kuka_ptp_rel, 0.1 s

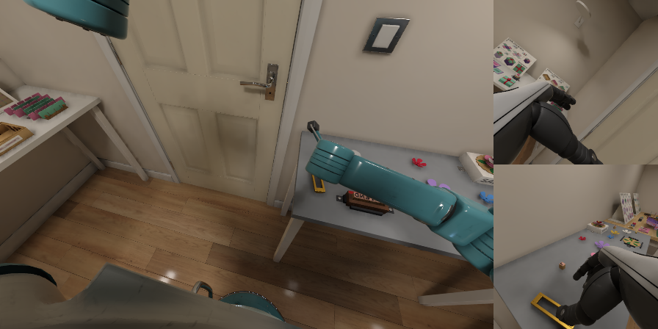R joints 69 24 -77 108 17 -113 148, 544 -128 150, 52 18 -83, 33 -94 0, 33, tips 15 14 124, 15 80 126, 6 43 74. L joints -3 147 32 134 -115 106 28, 450 368 542, 93 35 -10, 35 -94 0, 96, tips 15 12 123, 21 -106 124, 4 -106 125. Torso joints 310. Base. Camera 141 20 561, 62 17 -77, 26 -96 0

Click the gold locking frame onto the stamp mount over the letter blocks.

R: PTP_REL {A1 -1.80, A2 -1.70, A3 -0.76, A4 -3.61, A5 -1.46, A6 0.87, A7 1.88}
R: GRIP(33.7)
L: PTP_REL {A1 0.07, A2 -0.02, A3 0.01, A4 0.01, A5 0.02, A6 0.00, A7 -0.05}
